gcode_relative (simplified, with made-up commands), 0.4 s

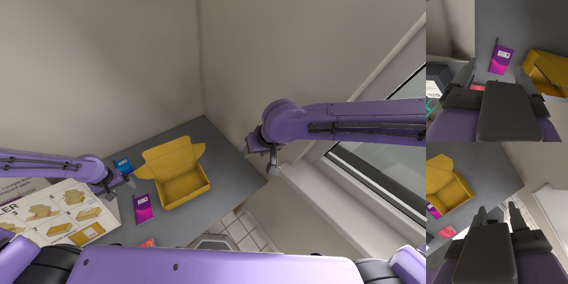R 406 -129 343, 26 5 -96, 17 -99 0, 50. L 322 404 147, 1 0 -100, 56 -83 0, 87. Base. Camera 123 4 754, 62 2 -78, 4 -100 0

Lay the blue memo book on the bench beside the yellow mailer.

T2 G91 G1 X73.0 Y55.8 Z-0.9 A0.0 B0.1 C0.0 S87.0
